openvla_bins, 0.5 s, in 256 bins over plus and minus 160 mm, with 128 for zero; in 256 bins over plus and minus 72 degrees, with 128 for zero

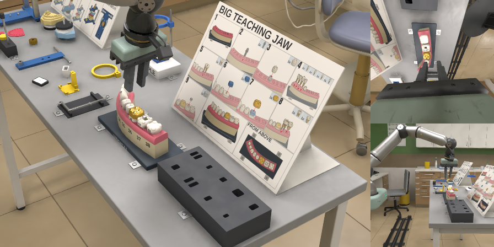R -109 -88 1230, -15 71 69, -76 37 -54, 22. Camera 809, 0 -83 -56

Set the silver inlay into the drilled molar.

137 154 163 112 136 117 51
